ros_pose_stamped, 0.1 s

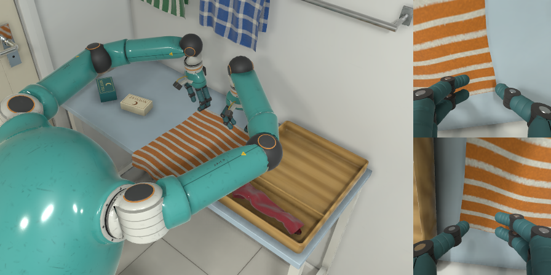R 630 -98 64, 9 1 -100, -21 98 -1, 35, tips 0 -27 146, 12 26 146, -12 26 147. L 631 85 66, 10 -2 -99, 23 97 1, 36, tips 0 27 146, 12 -26 146, -12 -26 146. Base. Camera -224 -683 966, 56 47 -68, 65 -76 1
right_pose: {position: {x: 0.6301, y: -0.0979, z: 0.0641}, orientation: {x: -0.108, y: 0.993, z: 0.001, w: 0.046}}
right_gripper: {position: 0.0353}
right_thumb: {thumb_x: 0.0000, thumb_y: -0.0267, thumb_z: 0.1457}
right_index: {index_x: 0.0115, index_y: 0.0257, index_z: 0.1462}
right_middle: {middle_x: -0.0115, middle_y: 0.0256, middle_z: 0.1465}
left_pose: {position: {x: 0.6315, y: 0.0846, z: 0.0656}, orientation: {x: 0.115, y: 0.992, z: -0.004, w: 0.053}}
left_gripper: {position: 0.0356}
left_thumb: {thumb_x: 0.0000, thumb_y: 0.0271, thumb_z: 0.1456}
left_index: {index_x: 0.0115, index_y: -0.0256, index_z: 0.1462}
left_middle: {middle_x: -0.0115, middle_y: -0.0257, middle_z: 0.1463}
base: {forward: 0.0000, left: 0.0000, turn_left: 0.000}

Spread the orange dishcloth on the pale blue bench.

right_pose: {position: {x: 0.6511, y: -0.0962, z: 0.0532}, orientation: {x: -0.043, y: 0.997, z: -0.001, w: 0.061}}
right_gripper: {position: 0.0358}
right_thumb: {thumb_x: 0.0000, thumb_y: -0.0270, thumb_z: 0.1460}
right_index: {index_x: 0.0115, index_y: 0.0261, index_z: 0.1463}
right_middle: {middle_x: -0.0115, middle_y: 0.0260, middle_z: 0.1466}
left_pose: {position: {x: 0.6527, y: 0.0827, z: 0.0557}, orientation: {x: 0.050, y: 0.997, z: -0.003, w: 0.066}}
left_gripper: {position: 0.0359}
left_thumb: {thumb_x: 0.0000, thumb_y: 0.0267, thumb_z: 0.1456}
left_index: {index_x: 0.0115, index_y: -0.0260, index_z: 0.1463}
left_middle: {middle_x: -0.0115, middle_y: -0.0260, middle_z: 0.1463}
